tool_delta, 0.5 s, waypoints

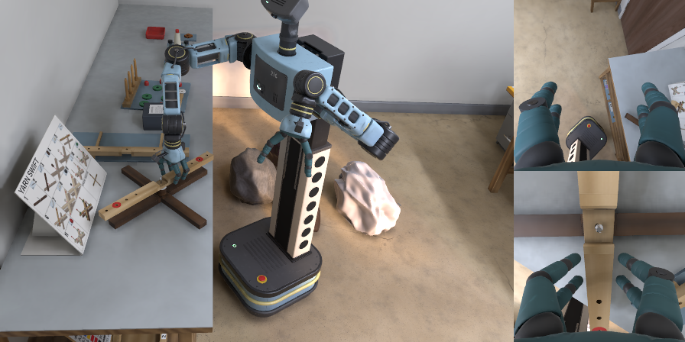R -227 1119 1385, -2 100 -1, -75 0 66, 50, tips 19 -33 131, 19 33 131, -19 33 131, -19 -33 131. L 132 760 1012, -21 88 -43, -98 -16 15, 112, tips 19 66 131, 19 -66 131, -19 -66 131, -19 66 131. Base. Camera 1196, 5 61 79, 100 -7 0

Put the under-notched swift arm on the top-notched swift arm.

R495534439500499512480t500505499i500492499m500492499r500509499 L500500500 B500500500
